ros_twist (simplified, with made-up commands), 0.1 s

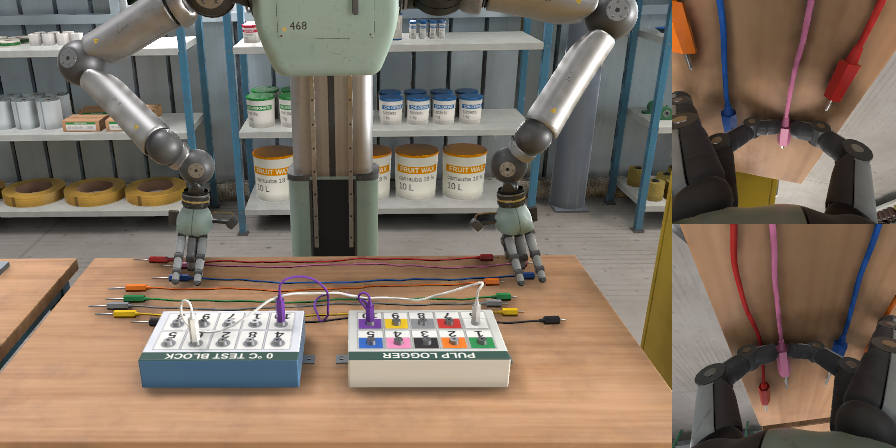R 191 -308 1, 10 -10 -99, 99 7 9, 8, tips 0 -16 127, 23 100 132, 0 11 129, -23 100 132. L 189 414 0, 8 13 -99, -99 -12 -9, 8, tips 0 15 127, 23 -99 132, 0 -11 129, -23 -98 134. Base. Camera 1563 67 671, -92 -3 -38, -3 100 -2

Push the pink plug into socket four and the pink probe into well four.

right_twist: {linear: {x: 0.004, y: 0.000, z: 0.019}, angular: {x: 0.00, y: 0.00, z: 0.00}}
right_gripper: {position: 0.000}
right_thumb: {thumb_x: 0.000, thumb_y: -0.016, thumb_z: 0.016}
right_index: {index_x: 0.000, index_y: -0.002, index_z: 0.009}
right_middle: {middle_x: 0.000, middle_y: 0.036, middle_z: 0.035}
right_ring: {ring_x: 0.000, ring_y: -0.002, ring_z: 0.009}
left_twist: {linear: {x: 0.006, y: -0.001, z: 0.021}, angular: {x: 0.00, y: 0.00, z: 0.00}}
left_gripper: {position: 0.000}
left_thumb: {thumb_x: 0.000, thumb_y: -0.004, thumb_z: 0.016}
left_index: {index_x: 0.000, index_y: 0.023, index_z: 0.010}
left_middle: {middle_x: 0.000, middle_y: -0.005, middle_z: 0.034}
left_ring: {ring_x: 0.000, ring_y: 0.015, ring_z: 0.002}
cmd_vel: {linear: {x: 0.000, y: 0.000}, angular: {z: 0.00}}
